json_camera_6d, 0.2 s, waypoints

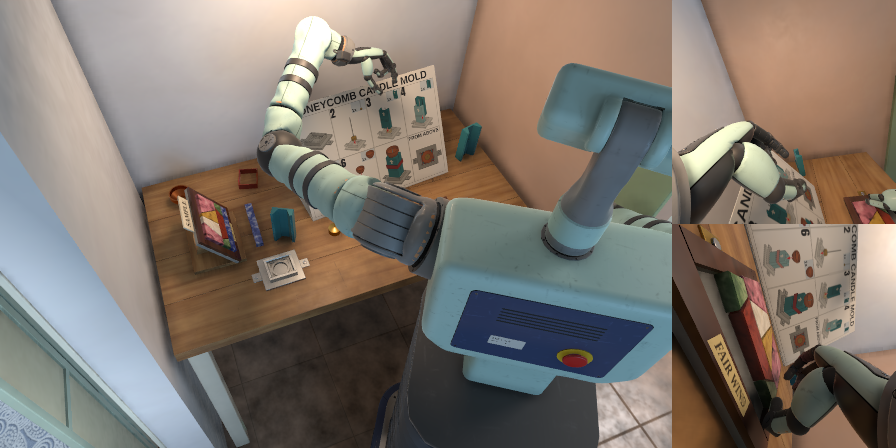R 303 -16 1342, 39 15 91, -38 -87 31, 16, tips 14 19 91, 14 60 92, 5 36 59. L 116 -320 1188, 49 76 43, -73 62 -27, 21, tips 13 -16 104, 13 -63 105, 5 -36 62. Base. Camera 1077, 0 -61 -79
{"right": {"position": [0.303, -0.016, 1.342], "rotation": [-0.837, 0.467, 0.285, -0.381, -0.871, 0.311], "gripper": 0.016, "thumb": [0.014, 0.019, 0.091], "index": [0.014, 0.060, 0.092], "middle": [0.005, 0.036, 0.059]}, "left": {"position": [0.116, -0.320, 1.188], "rotation": [0.474, 0.189, -0.860, -0.734, 0.625, -0.267], "gripper": 0.021, "thumb": [0.013, -0.016, 0.104], "index": [0.013, -0.063, 0.105], "middle": [0.005, -0.036, 0.062]}, "base": [0.000, 0.000, 0.000]}

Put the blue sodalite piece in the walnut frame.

{"right": {"position": [0.303, -0.026, 1.329], "rotation": [-0.836, 0.468, 0.287, -0.381, -0.871, 0.309], "gripper": 0.016, "thumb": [0.014, 0.020, 0.091], "index": [0.013, 0.060, 0.092], "middle": [0.005, 0.036, 0.061]}, "left": {"position": [0.116, -0.320, 1.188], "rotation": [0.474, 0.189, -0.860, -0.734, 0.625, -0.267], "gripper": 0.021, "thumb": [0.014, -0.016, 0.104], "index": [0.013, -0.062, 0.105], "middle": [0.005, -0.036, 0.063]}, "base": [0.000, 0.000, 0.000]}
